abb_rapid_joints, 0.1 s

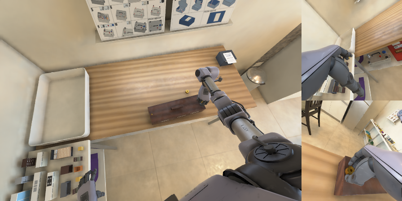R joints 16 33 56 45 -112 -160, 308 -529 895, 0 0 -100, -79 61 0, 30, tips 15 24 125, 22 68 126, 5 70 125, -11 40 66, -27 37 59. L joints -52 0 139 0 -43 0, 224 271 1000, 12 0 -99, -99 0 -12, 96, tips 15 12 123, 26 -105 124, 5 -106 125, -16 -106 122, -40 -102 103. Torso joints 642. Base. Head -31 68. Camera 209 -30 1731, 33 -20 -92, -52 -85 0
T_ROB_R: MoveAbsJ [16.0,33.5,55.6,45.0,-111.9,-160.2], vmax, fine, tool0;
T_ROB_R: g_MoveTo 30.2;
T_ROB_R: Set_thumb [15.0,23.9,124.5];
T_ROB_R: Set_index [22.4,68.4,125.8];
T_ROB_R: Set_middle [5.0,69.9,125.4];
T_ROB_R: Set_ring [-11.3,39.9,65.8];
T_ROB_R: Set_little [-27.0,37.4,59.3];
T_ROB_L: MoveAbsJ [-51.6,0.2,138.6,0.0,-42.8,0.1], vmax, fine, tool0;
T_ROB_L: g_MoveTo 96.0;
T_ROB_L: Set_thumb [15.0,12.0,123.1];
T_ROB_L: Set_index [25.9,-105.4,124.4];
T_ROB_L: Set_middle [5.0,-106.2,125.3];
T_ROB_L: Set_ring [-16.1,-106.3,121.7];
T_ROB_L: Set_little [-39.7,-102.0,103.2];
Set_torso [642.5];
Set_base [0.0,0.0,0.0];
Set_head [-31.4,67.6];

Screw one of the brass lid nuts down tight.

T_ROB_R: MoveAbsJ [16.6,33.1,54.5,44.7,-111.4,-160.2], vmax, fine, tool0;
T_ROB_R: g_MoveTo 19.1;
T_ROB_R: Set_thumb [15.0,28.9,124.5];
T_ROB_R: Set_index [21.4,61.4,125.8];
T_ROB_R: Set_middle [5.0,64.9,125.4];
T_ROB_R: Set_ring [-11.4,39.9,65.9];
T_ROB_R: Set_little [-27.3,37.3,59.0];
T_ROB_L: MoveAbsJ [-51.7,0.2,138.6,0.0,-42.8,0.1], vmax, fine, tool0;
Set_base [0.2,-0.1,0.0];
Set_head [-31.2,67.6];
